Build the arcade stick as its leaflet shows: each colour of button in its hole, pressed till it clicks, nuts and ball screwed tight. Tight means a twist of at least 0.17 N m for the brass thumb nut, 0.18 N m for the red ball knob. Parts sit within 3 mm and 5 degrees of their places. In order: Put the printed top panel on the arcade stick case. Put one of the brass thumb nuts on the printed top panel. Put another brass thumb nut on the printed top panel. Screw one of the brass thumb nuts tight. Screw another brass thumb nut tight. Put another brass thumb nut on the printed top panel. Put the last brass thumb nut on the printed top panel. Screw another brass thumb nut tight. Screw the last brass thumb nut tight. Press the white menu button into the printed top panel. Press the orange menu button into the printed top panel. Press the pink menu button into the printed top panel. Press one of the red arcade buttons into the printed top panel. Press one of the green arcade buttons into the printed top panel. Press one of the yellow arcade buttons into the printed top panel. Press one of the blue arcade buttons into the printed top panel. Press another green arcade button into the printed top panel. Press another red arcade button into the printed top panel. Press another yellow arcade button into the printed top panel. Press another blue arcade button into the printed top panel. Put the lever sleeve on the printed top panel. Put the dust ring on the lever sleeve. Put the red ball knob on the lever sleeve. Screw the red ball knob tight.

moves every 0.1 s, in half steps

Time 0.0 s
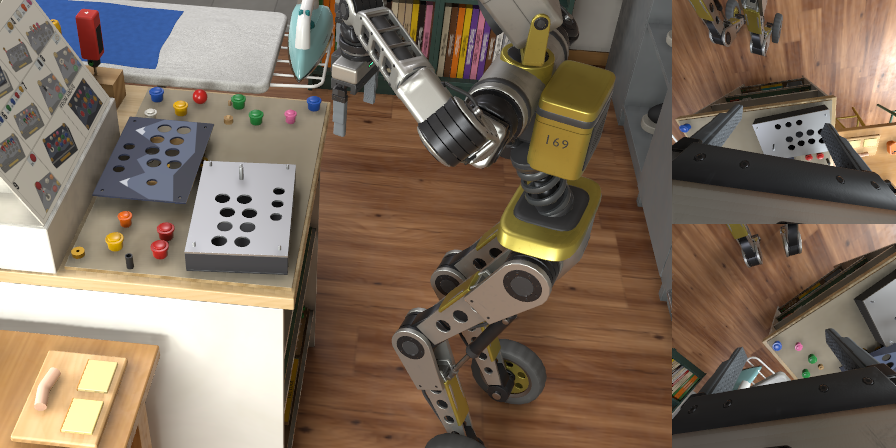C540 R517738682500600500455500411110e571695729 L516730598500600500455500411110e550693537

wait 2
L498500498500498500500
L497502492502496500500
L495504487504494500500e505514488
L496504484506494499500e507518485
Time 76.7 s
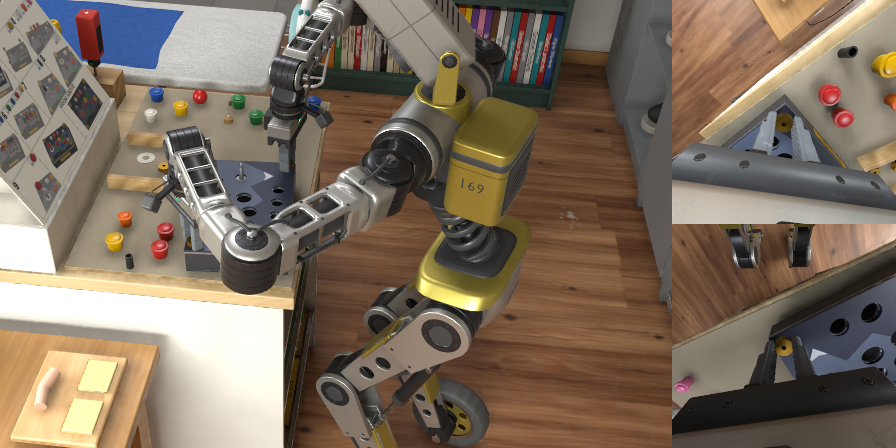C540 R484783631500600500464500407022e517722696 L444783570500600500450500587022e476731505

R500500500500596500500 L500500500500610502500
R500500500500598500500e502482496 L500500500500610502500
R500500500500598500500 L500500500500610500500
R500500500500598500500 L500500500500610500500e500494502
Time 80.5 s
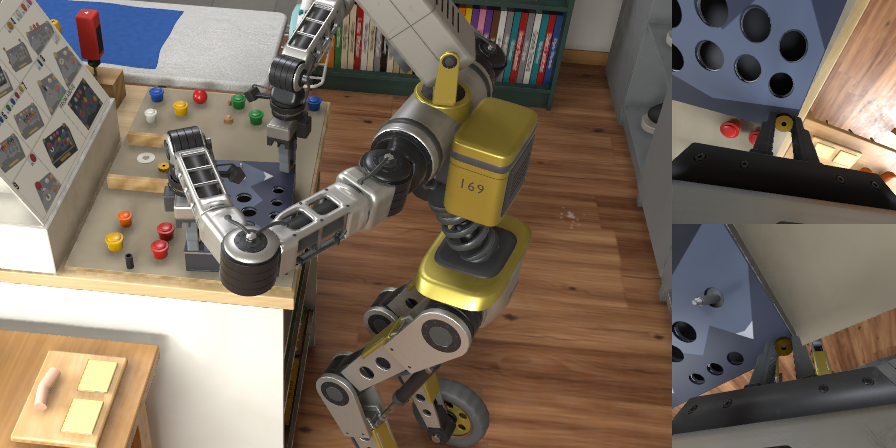C540 R485783631500600500533500594022e519707691 L444783570500600500507500400022e475732505

R500500500500564500500
R500500500500580500500
R500500500500484500500
hold
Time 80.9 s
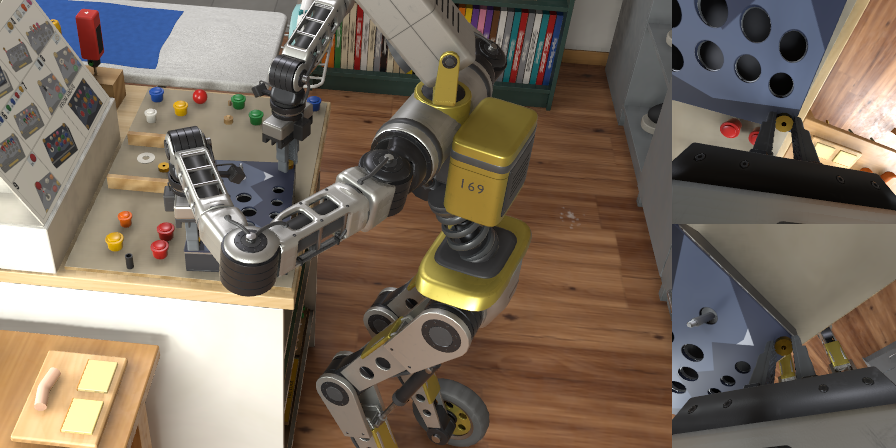C540 R485783631500600500547500588022e519705690 L444783570500600500507500400022e475732505

hold
hold
hold
R500500500500498500512 L500500500500500500512
hold
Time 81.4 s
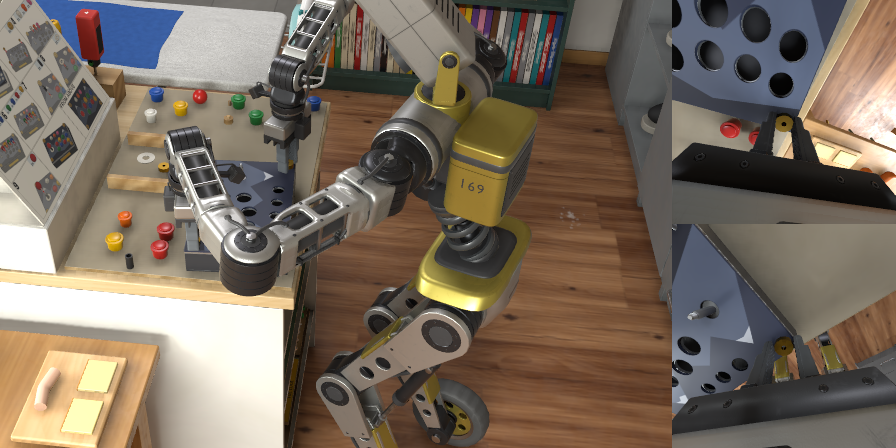C540 R485783631500600500546500589034e519706691 L444783570500600500507500400034e475732505

hold
hold
L500496500
L500478502
L497464514500494500503
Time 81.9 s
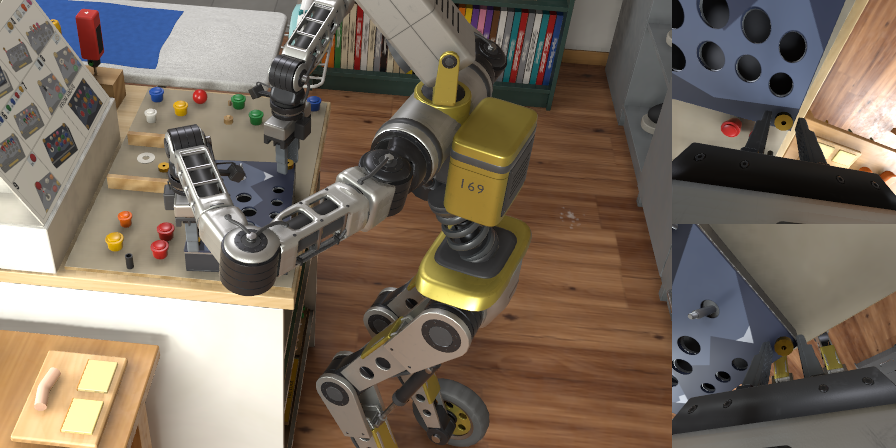C540 R485783631500600500545500589034e519706691 L444781570500600500507500400034e475732505

L490466547500478500500
R500496502 L482478583500464500500
R500478504 L476492604500454500500
R499458514 L475506612500450500500
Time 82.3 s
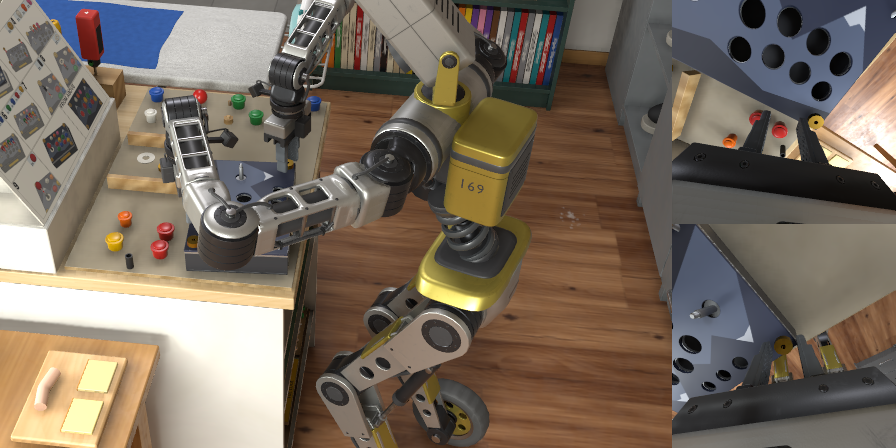C540 R485781632500600500545500589034e520705691 L440776586500600500531500405037e465729519

R498448548 L477512614500448500500e448486604
R498450584 L477512616500448500500
R498462608 L475510618502448502500
R497474618 L475512616502448502500
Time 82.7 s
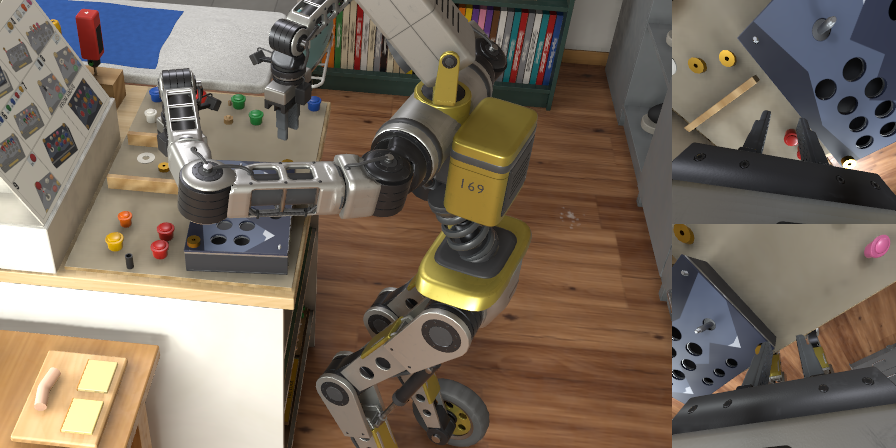C540 R484771645500600500545500589034e530703702 L436778608501600499561499421037e455727542

R497480622 L473512614502448500500
R497480622e563506554 L476514608502452500500
R497480622 L482526585500462502500
R497480616 L487538555500474502500
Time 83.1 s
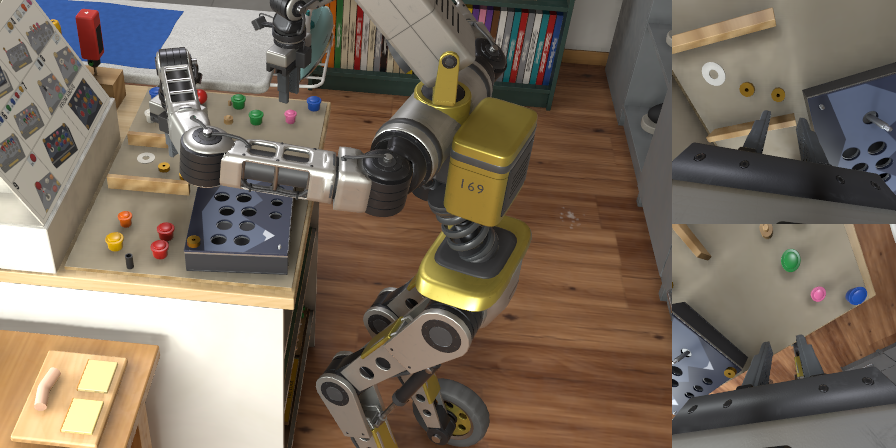C540 R484766675500600500545500589034e543705715 L431782634501600499587499451037e453728566

R497482602 L492538525
R498488584 L495532506
R498496560 L498518500
R498502538 L500506500
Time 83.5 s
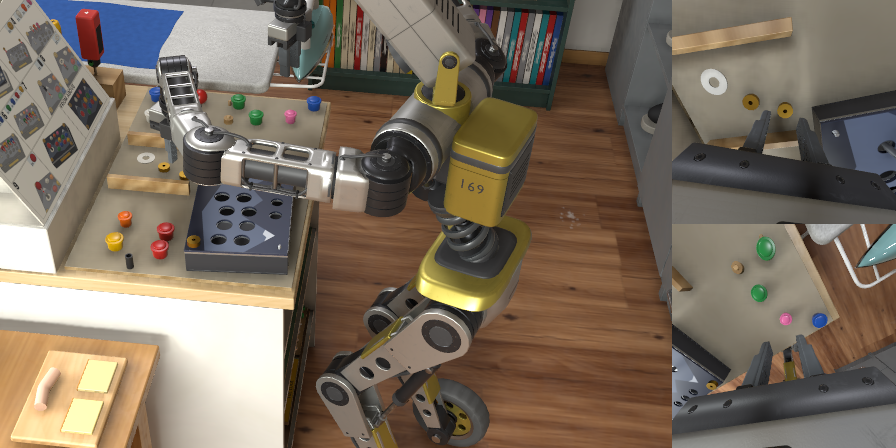C540 R483763693500600500545500589034e550707720 L430788637500600500590500456037e453731569

R499502516
R500500504500500502500 L500500498500498500500
hold
L500500500
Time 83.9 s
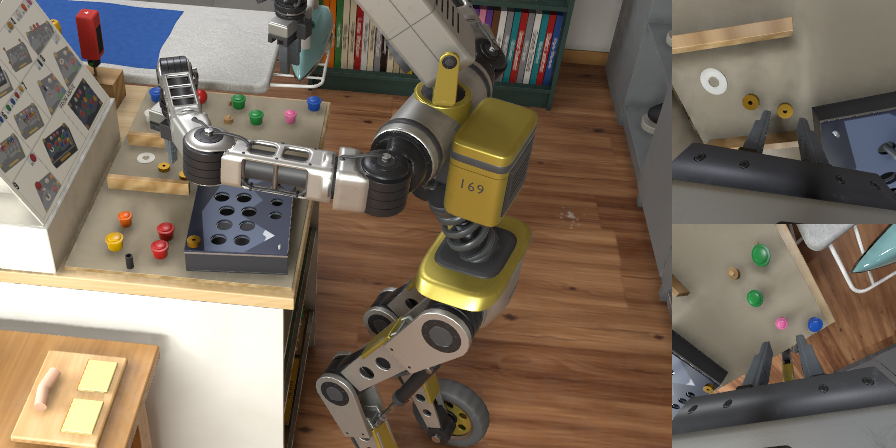C540 R483764696500600500545501589034e551708721 L430788637500600500590500456037e453731569

hold
hold
L500500500500492500500
L502504502500484500500
L504508502500478500500
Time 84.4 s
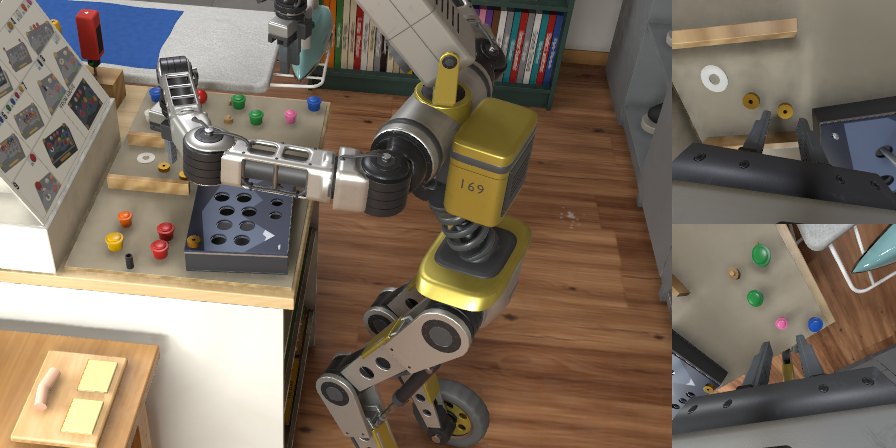C540 R483764696500600500545500589034e551708721 L430789637500600500592500462037e453732569

L504514502500478500500
L500524500
L500532500500496500500
L500532500
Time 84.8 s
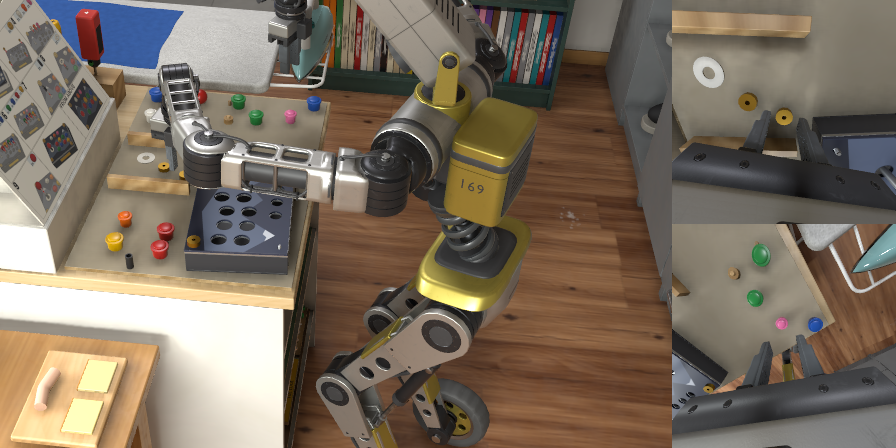C540 R483764696500600500545500589034e551708721 L430792637500600500596500471037e453734569

L500524500
L500514500
hold
hold
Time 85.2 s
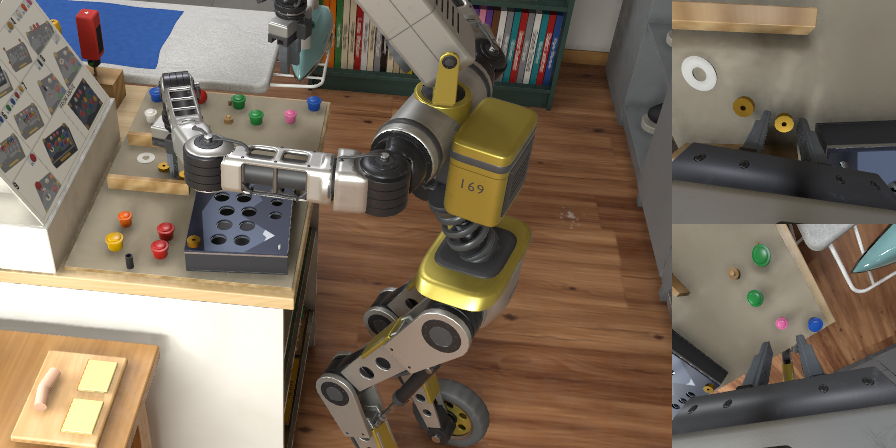C540 R483764696500600500545500589034e551708721 L430797638500600500596500472037e453736570

L500500500500500500475
hold
hold
hold
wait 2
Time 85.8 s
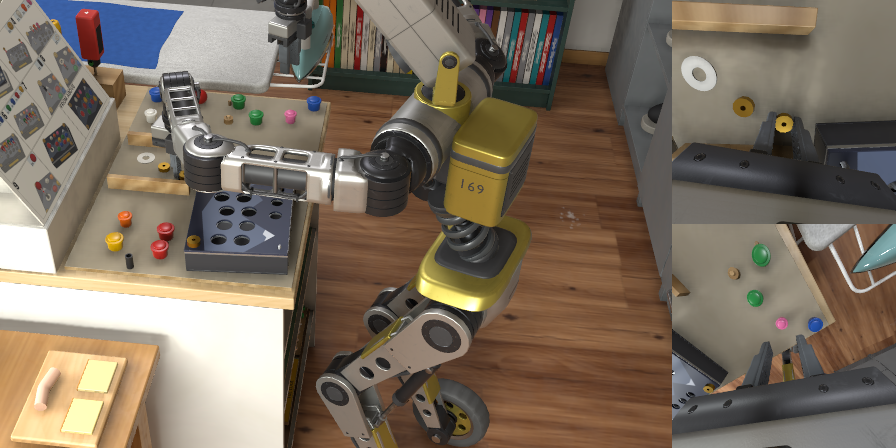C540 R483764696500600500545500589034e551708721 L430797638500600500596500472022e453736570

L500480500
L500458500
L500430500
L500412500
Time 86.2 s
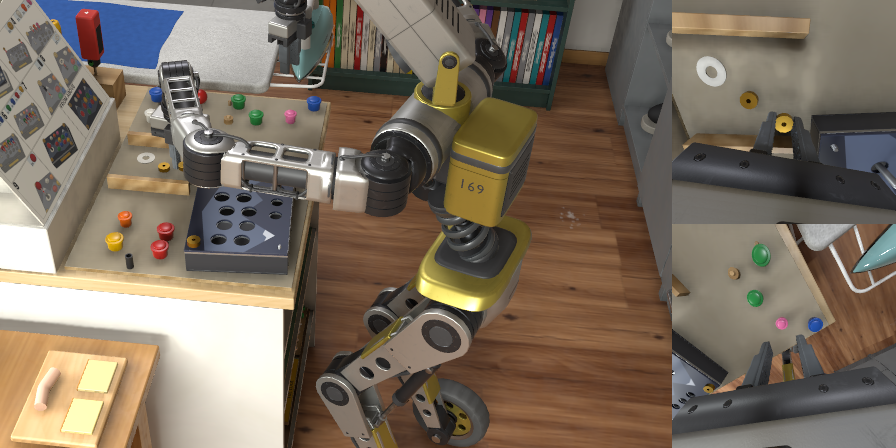C540 R483764696500600500545500589034e551708721 L430788638500600500596500472022e453732569

L504410500
L508424499500500500500
L512446499
L512468499
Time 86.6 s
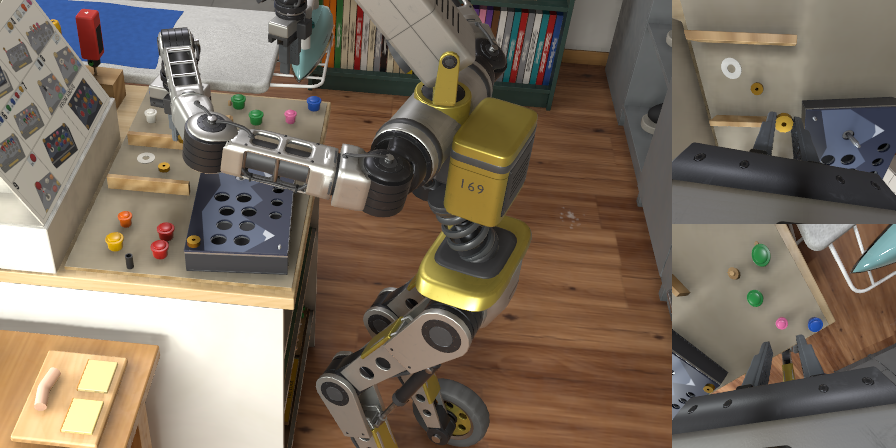C540 R483764696500600500545500589034e551708721 L432772637500600500596500472022e454724569

L508484501
hold
hold
hold
B500500503
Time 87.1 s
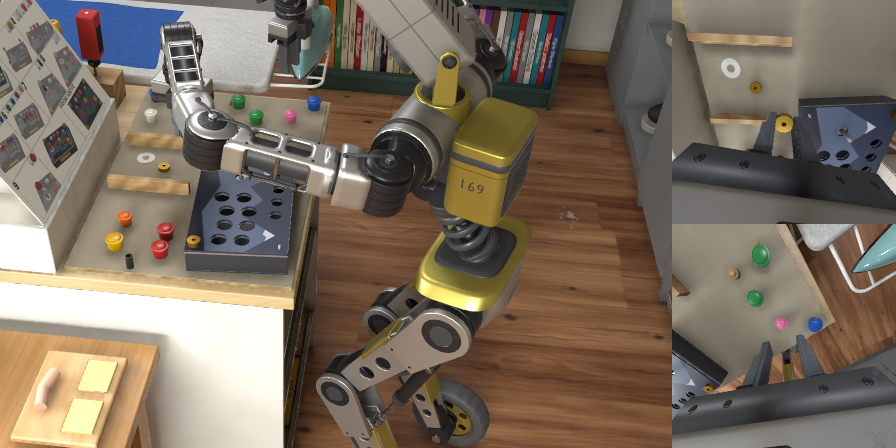C540 R483764696500600500545500589034e551708721 L433770637500600500596500472022e454723569

B500500510
B500500521
R498500498 L500500498 B500500533
B500500544
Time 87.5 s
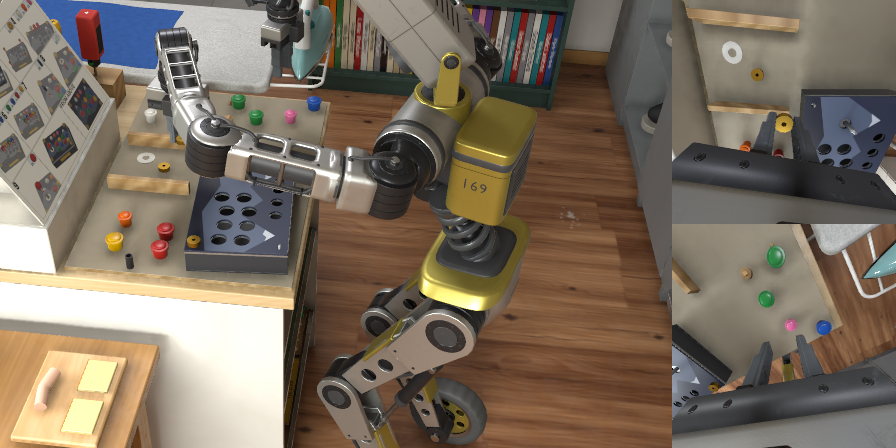C540 R477764691500600500540501592034e544708719 L431770630500600500597500478022e456723562

L498500498 B500500552
L500500498 B500500560
R500500498 L500500498e500494500 B500500567
Le502492496 B500500572
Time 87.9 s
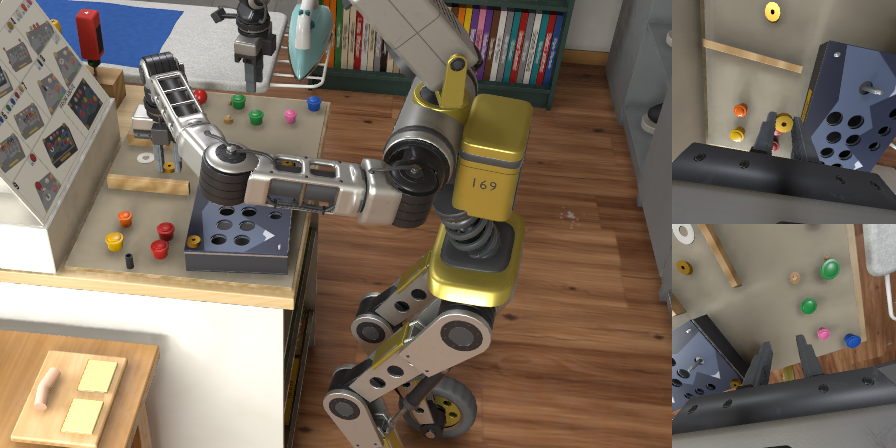C540 R463764673500600499522501597034e523708714 L428770605500600500600500495022e465723543

B500500575
R500500500 B500500577
B500500578
B500500576
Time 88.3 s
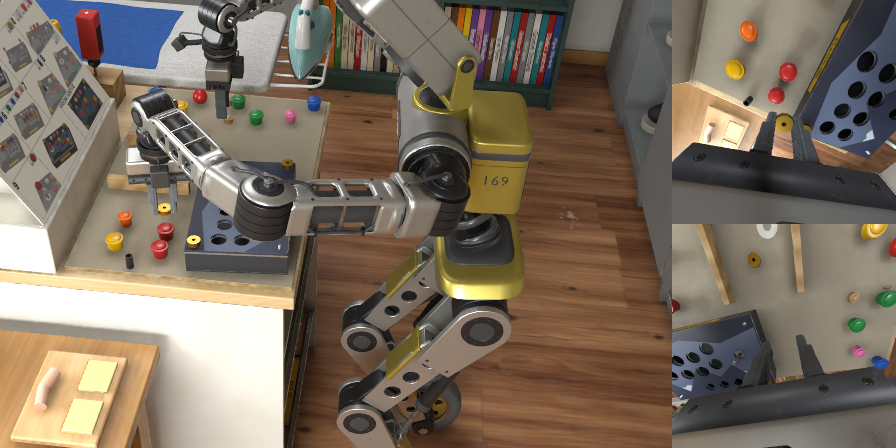C540 R449764648500600500499500600034e498708701 L431770573500600500598500519022e482722522

B500500572
B500500567
B500500561
B500500553
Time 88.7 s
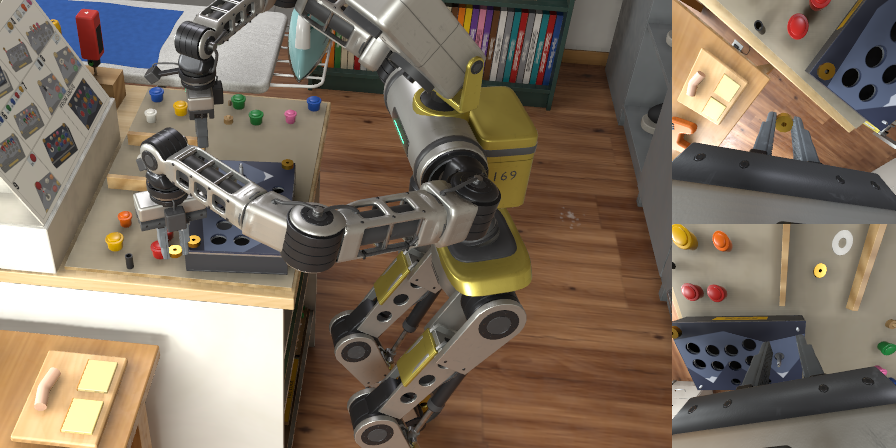C540 R442764623500600500478500598034e479708685 L440770546500600500592500539022e500722507

B500500543
R500500502 B500500533
L500500502 B500500523
R500500502 B500500512
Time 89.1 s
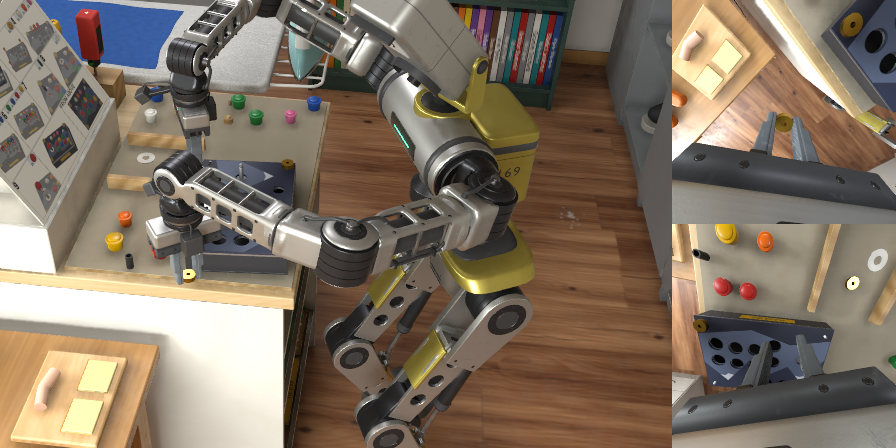C540 R441764609500600500468500595034e470708675 L447770533500600500587500549022e511722500

R500500504 L498500504
hold
hold
R500500498
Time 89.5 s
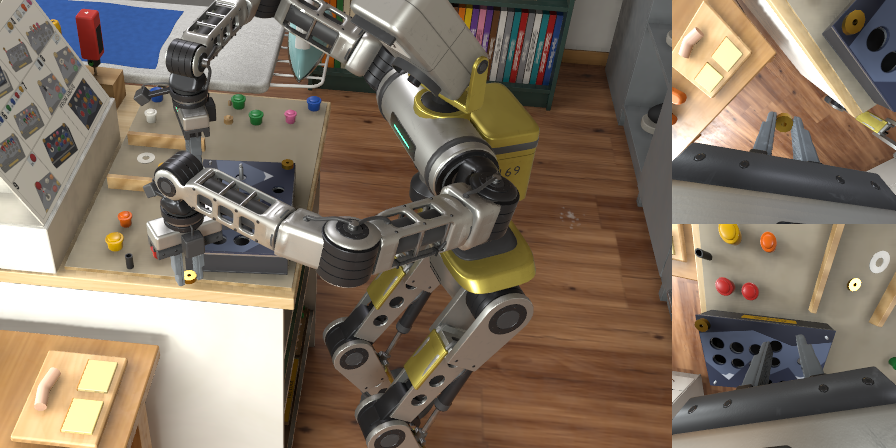C540 R441764609500600499467501595034e470708675 L447770533500600500587500549022e511722500

hold
hold
L502500502500496500500
L511500511500480500500
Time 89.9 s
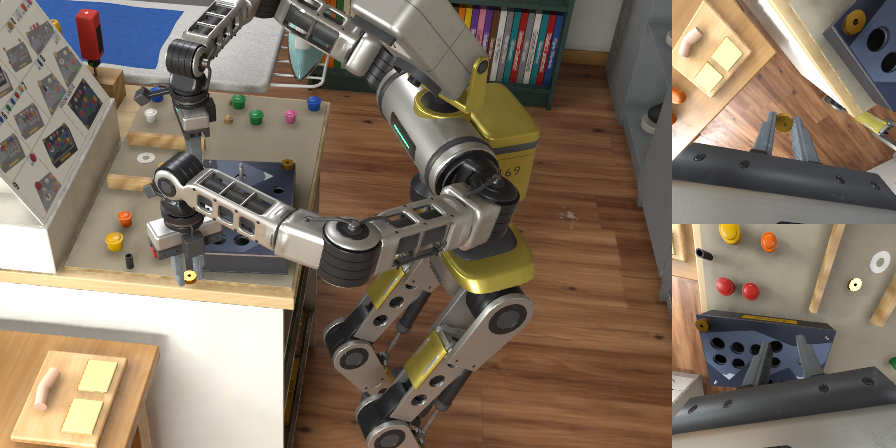C540 R441764609500600499467501595034e470708675 L447770533500600500587500550022e511722500

L520500520500458500500
L533500533500432500500
L544500544500412500500
L550500549500402498500
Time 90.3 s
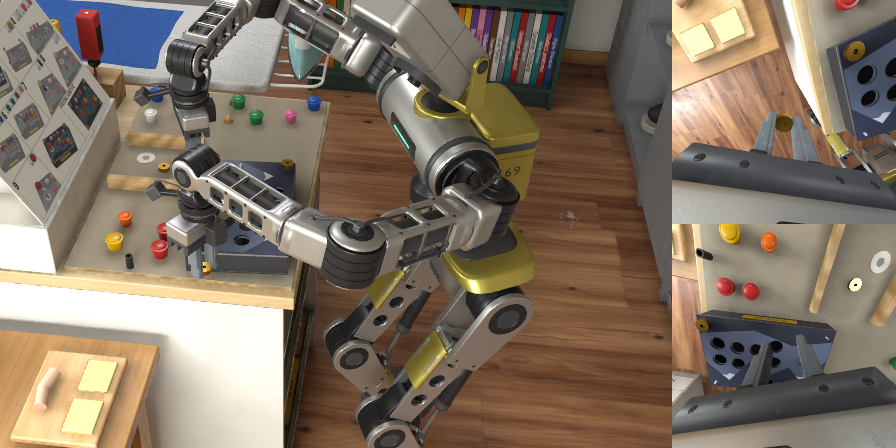C540 R441764609500600499467501595034e470708675 L453770539500600500561500579022e513721498

L550500551500398498500
L550500551500396500500
L550500551500396500500e506478501
L550500551502398498500e504476504
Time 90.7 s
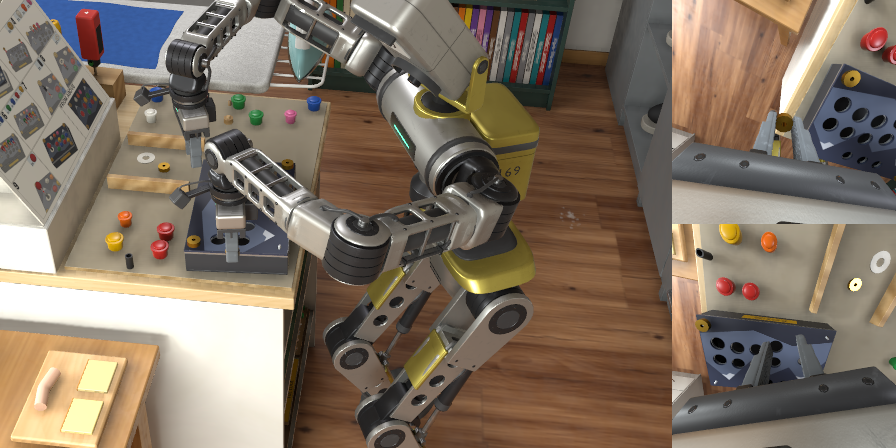C540 R441764609500600499467501595034e470708675 L464770550500600499489501599022e514718498

L550500551502398498500
L550502551500396498500
L550502551500398500500
L546502546500406500500
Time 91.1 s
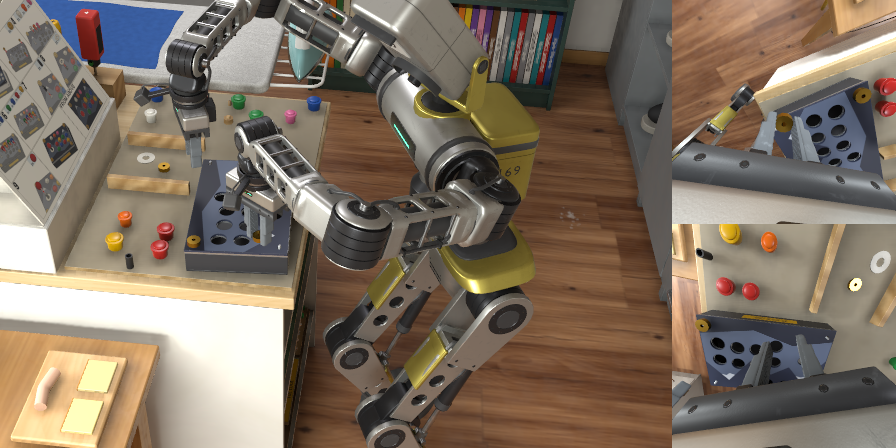C540 R441764609500600500467500595034e470708675 L476771562500600500417500556022e514713501

L540506540500416498500
L527514529500440498500
L517518516500464500500
L507510507502484500500
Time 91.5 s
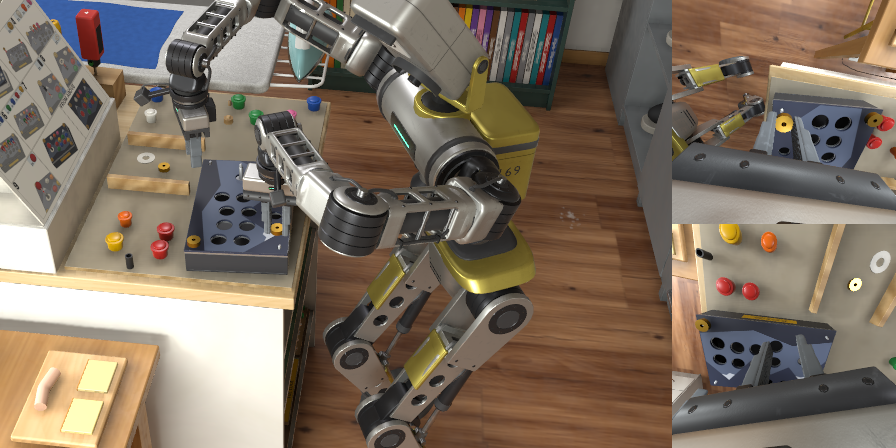C540 R441764609500600499467500595034e470708675 L482773568500600500401500515022e513710504

hold
L500500500500498500500
hold
hold
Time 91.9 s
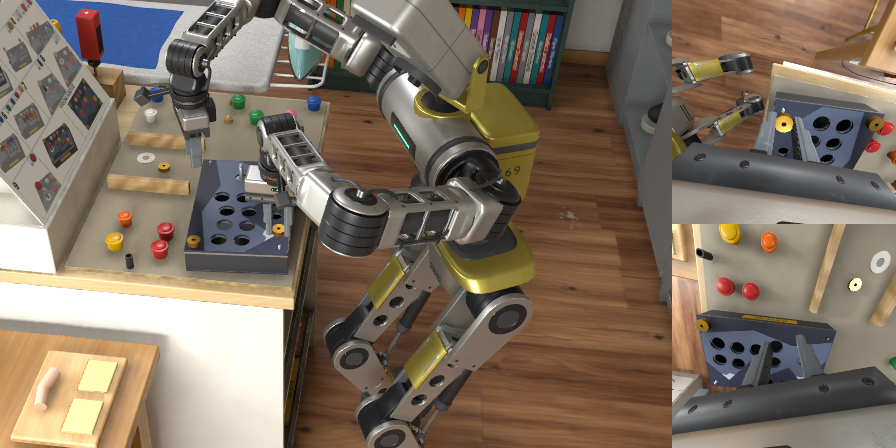C540 R441764609500600499467500595034e470708675 L483774569500600500401500510022e513710504

hold
hold
L500516500
L500532500
L500534500
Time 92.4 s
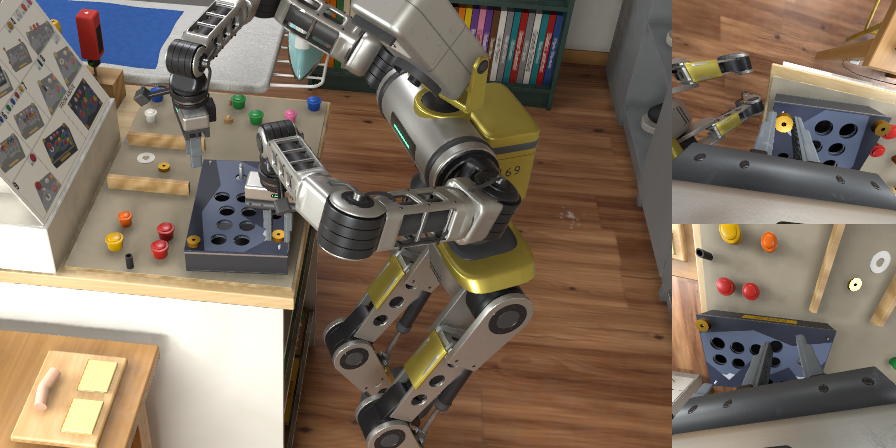C540 R441764609500600499467500595034e470708675 L483778569500600500401500510022e512712504

L502528498
L500520498
L500516500
hold
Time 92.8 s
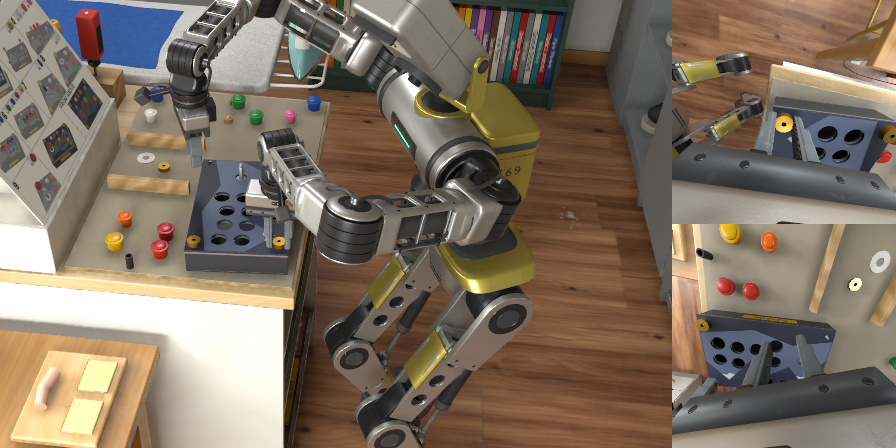C540 R441763609500600499467500595034e470708675 L483781569500600500401500510022e511714503

hold
hold
L498506502
L496504502
L496504500
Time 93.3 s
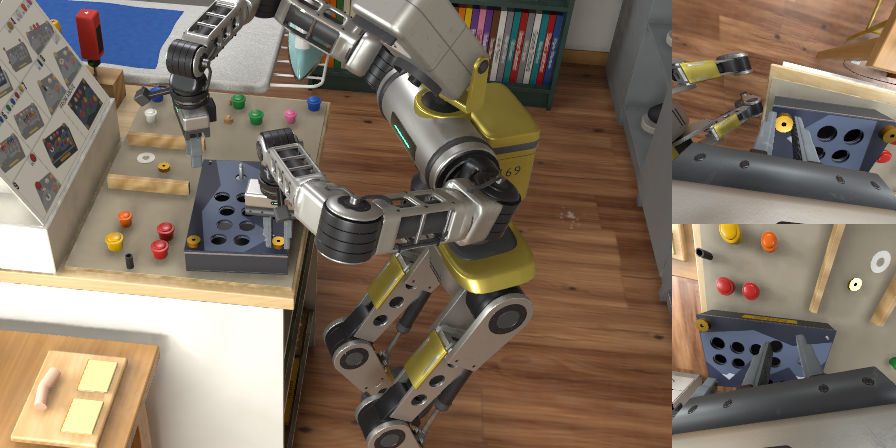C540 R441764609500600499467500595034e470708675 L483781569500600500401500510022e511714504

L498504496
L500504496
L502504496
L504504498
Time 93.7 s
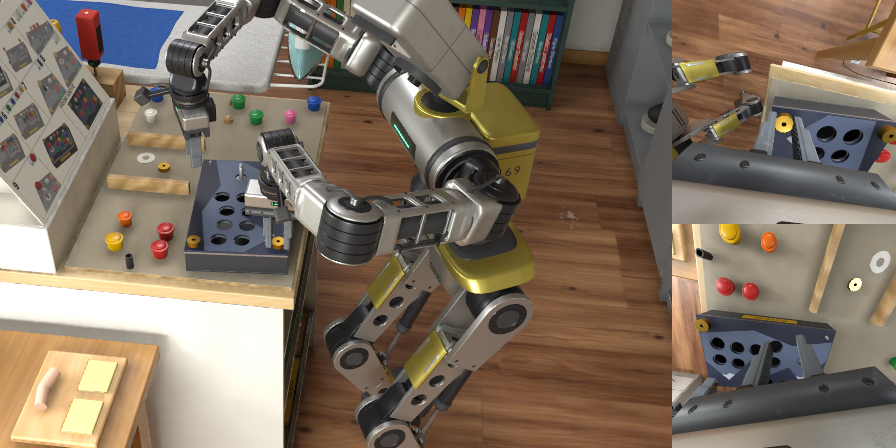C540 R441764609500600499467501595034e470708675 L483781569500600500401500510022e512714503

L506504501
hold
L502504502
L500504504
